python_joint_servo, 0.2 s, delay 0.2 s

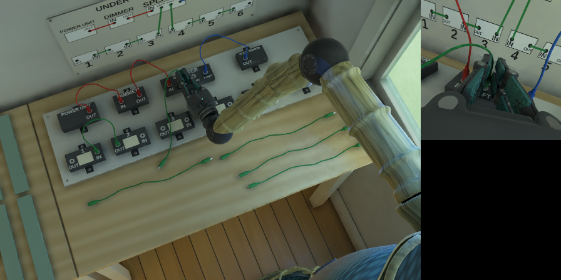R joints 90 6 28 84 -4 78 152, 935 -51 83, 100 0 -5, 0 -100 0, 11. Torso joints 773. Camera 224 287 1571, 30 -19 -94, -53 -85 0
arm.servo_j([1.579, 0.113, 0.492, 1.462, -0.069, 1.353, 2.660])
arm.gripper.move(0.011)
torso.move(0.773)

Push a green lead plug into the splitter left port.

arm.servo_j([1.553, 0.108, 0.490, 1.433, -0.075, 1.342, 2.665])
arm.gripper.move(0.000)
